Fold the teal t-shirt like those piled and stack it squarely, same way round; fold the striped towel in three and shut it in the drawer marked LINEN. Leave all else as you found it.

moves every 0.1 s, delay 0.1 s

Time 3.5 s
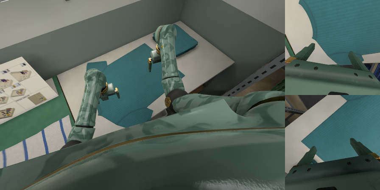C564 R526637361500600500405500470110e534597292 L450655319500600500596500530110e445606247 E483564

hold
E509498
E530492
E562483
E594474
E622466
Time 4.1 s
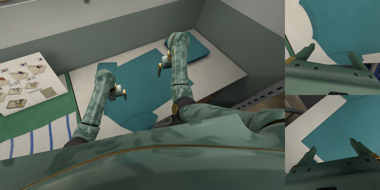C561 R553638352500600500400500492110e546598282 L470656327500600500600500508110e449607258 E495560

E639461
E645459
E639461
E622466
E594474
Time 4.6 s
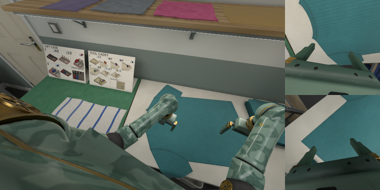C550 R616641289500600500418500557110e567602240 L537660323500600500582500443110e476610283 E535549

E558484
hold
hold
hold
hold
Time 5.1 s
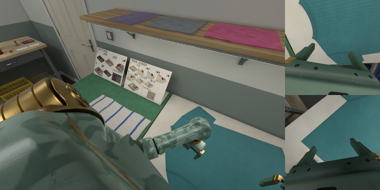C545 R628643256500600500435500576110e567603221 L560661309500600500564500424110e491612286 E550545

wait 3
E491500
E472500
E445500
E417500
E390500
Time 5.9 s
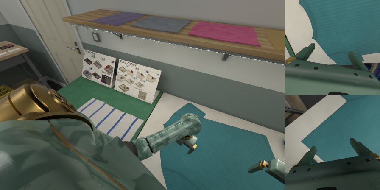C545 R620643280500600500422500562110e567603234 L543661319500600500578500437110e480612283 E539545

E367500
E349500
E338500
E333500
E334500
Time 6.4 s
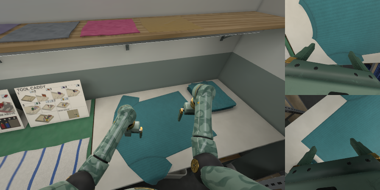C545 R547643351500600500401500486110e543603281 L465661322500600500599500513110e448612251 E492545

E342500
E356500
E376500
E400500
E429500
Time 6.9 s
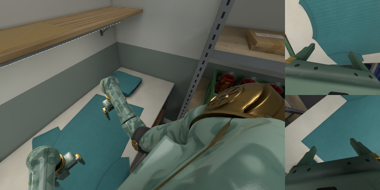C545 R456643351500600500434500424110e499603296 L413661275500600500566500575110e446612211 E451545

E459500
hold
hold
hold
hold
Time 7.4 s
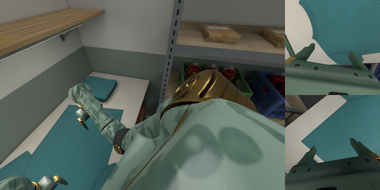C545 R433643340500600500450500413110e486603294 L406661257500600500550500587110e451612201 E440545

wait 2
E502501
E516504
E543509
E577516
E608523
E630528
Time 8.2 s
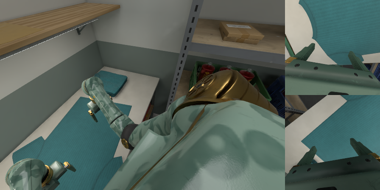C548 R458642352500600500433500426110e500602296 L414660277500600500567500574110e446611212 E452548

E639530
E634529
E617526
E588520
E553512
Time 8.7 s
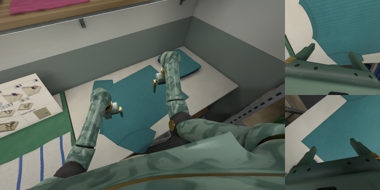C557 R547639353500600500401500487110e543599283 L466657325500600500599500513110e448608254 E493556

hold
hold
hold
hold
hold
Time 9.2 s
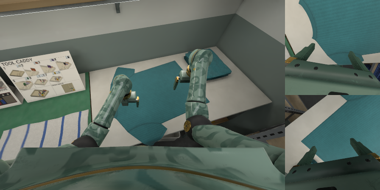C558 R563638347500600500400500500110e550599278 L478657329500600500600500500110e451607262 E500558

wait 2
Le494500503
hold
Le494500502
R500499499
hold
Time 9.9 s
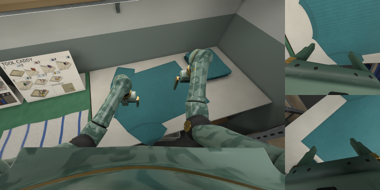C558 R563638347500600500400500500110e550599278 L478657329500600500600500500110e449607263 E500558

hold
hold
B500498501
B499493505
B498486509
B497478513
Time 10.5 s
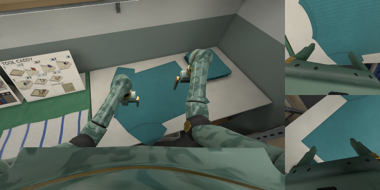C558 R563638346500600500400500500110e551599278 L478657329500600500600500500110e450607262 E500558

L502499499 B496472518
B495466522
B495462524
B495457527
B494454529
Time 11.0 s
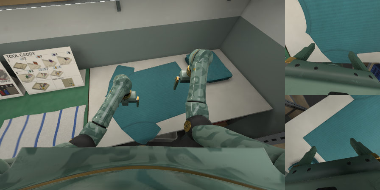C558 R563638346500600500400500500110e552599278 L478657329500600500600500500110e451607262 E500558

B494452530
B494452530
B494453529
B494454529
B495458527
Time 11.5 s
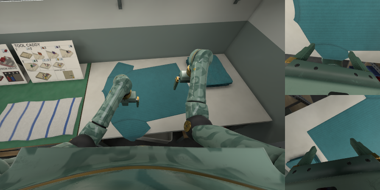C558 R563638346500600500400500500110e552599278 L478657329500600500600500500110e451607262 E500558

B495462524
B495466521
B496471518
B497478514
B498486509
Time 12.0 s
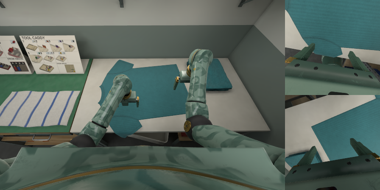C558 R563638347500600500400500500110e550599278 L478657329500600500600500500110e449607263 E500558

B499492504
hold
hold
hold
R500499500 L500499500
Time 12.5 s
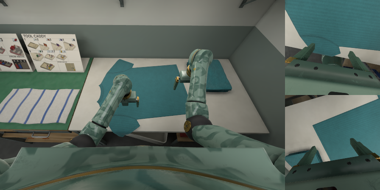C558 R563638346500600500400500500110e550599278 L478657329500600500600500500110e449607263 E500558

Re502505501 Le503506499
Re503511502 Le505512499
Re504514503 Le506515499
R500499500e505513504 Le507514499
Re505511503 Le506511500
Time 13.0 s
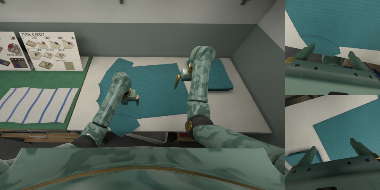C558 R563632346500600500400500500110e551599278 L478651328500600500600500500110e451607262 E500558

R500500499 L500500499
hold
hold
hold
R500500500
hold
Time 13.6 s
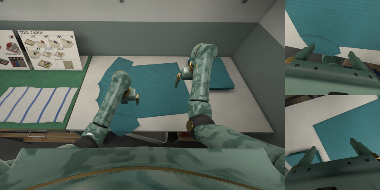C558 R563631346500600500400500500110e552599278 L478650328500600500600500500110e452607262 E500558

hold
Le491502504
Le483501508
hold
hold
hold
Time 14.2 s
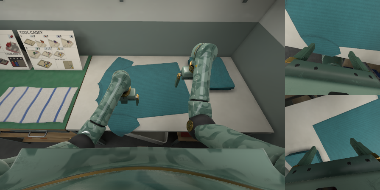C558 R563631346500600500400500500110e552599278 L478649328500600500600500500110e448607263 E500558

hold
B494504500
L500500500 B484511499
B476518498
B472521497
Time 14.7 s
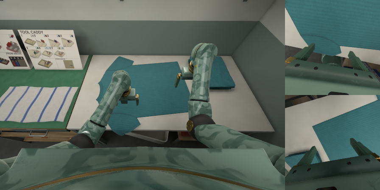C559 R562631345500600500400500500110e550599276 L478650328500600500600500500110e445607261 E500558

B473520497
B478517498
B487510499
hold
hold
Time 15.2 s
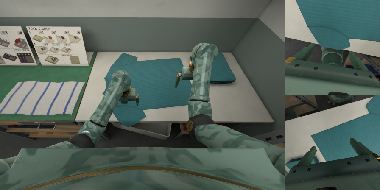C558 R563630346500600500400500500110e553599279 L478649328500600500600500500110e448607264 E500558

hold
hold
hold
R500502499 L500502499
R501508500e500508500 L501508500e500508500
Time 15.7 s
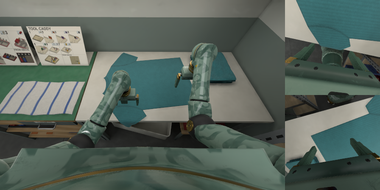C558 R563631346500600500400500500110e552599279 L478650328500600500600500500110e448607264 E500558

R500516500e501517501 L500516500e501517500
R500523500e500522500 L500522500e499522500
R500525500e498522500 L500525500e498522501
R500523500e498522500 L500523500e499521501
R500520500e500522501 L500519499e500521500
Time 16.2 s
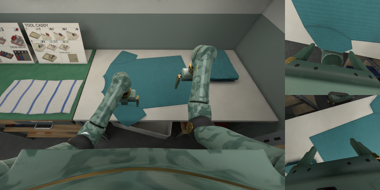C558 R563633344500600500400500500110e552599277 L478651327500600500600500500110e447607262 E500558

R500519500e501522501 L500519499e500521500
R500519500e501522501 L500520500e501521500
R500518500e501522501 L500519500e501522500
R500513500e504522502 L500513500e503521500
R500506499e504514502 Le503514500
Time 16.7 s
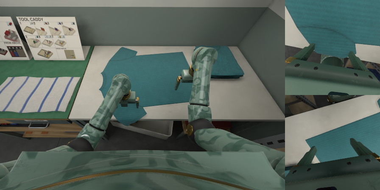C558 R563632342500600500400500500110e552600275 L478651324500600500600500500110e447608260 E500558

hold
hold
hold
hold
R501501501500498500500 L498501496501499498500
